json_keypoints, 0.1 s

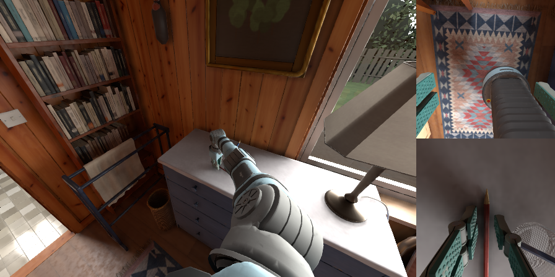R 341 -654 25, 6 -19 -98, -23 -96 17, 24. L 552 213 165, 0 0 -100, 0 -100 0, 120. Camera 64 -74 664, 41 -70 -58, -86 -51 0
{"right": {"points": [333.6, -630.7, 142.3, 346.0, -632.7, 21.0, 336.2, -674.6, 28.6]}, "left": {"points": [551.5, 213.2, 284.8, 551.6, 143.0, 164.9, 551.5, 283.0, 164.7]}}

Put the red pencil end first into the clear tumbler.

{"right": {"points": [333.3, -631.9, 139.4, 342.9, -645.2, 20.1, 338.4, -664.4, 23.5]}, "left": {"points": [552.0, 211.6, 284.8, 552.0, 141.5, 164.8, 552.0, 281.5, 164.8]}}
